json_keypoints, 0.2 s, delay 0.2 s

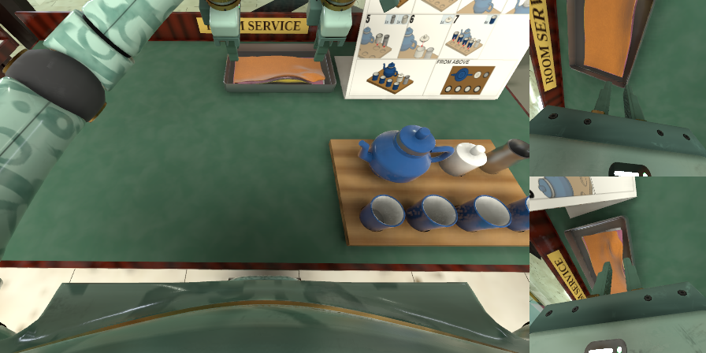R 658 -126 942, 33 -1 -95, -95 0 -33, 22. L 659 71 942, 33 1 -94, -94 0 -33, 22. Base. Head 0 63. Camera 189 0 1220, 45 0 -89, 0 -100 0
{"right": {"points": [619.2, -125.1, 1055.2, 678.3, -126.1, 948.7, 638.6, -125.9, 934.9]}, "left": {"points": [619.5, 69.4, 1055.7, 639.5, 70.9, 935.5, 679.1, 70.7, 949.4]}, "base": [0.0, 0.0, 0.000], "head": [-0.001, 1.099]}

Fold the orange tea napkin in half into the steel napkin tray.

{"right": {"points": [614.6, -120.4, 1084.0, 665.6, -121.3, 973.4, 624.9, -121.1, 962.6]}, "left": {"points": [615.1, 81.8, 1085.0, 626.7, 83.2, 963.7, 667.2, 82.9, 974.9]}, "base": [0.0, 0.1, 0.000]}
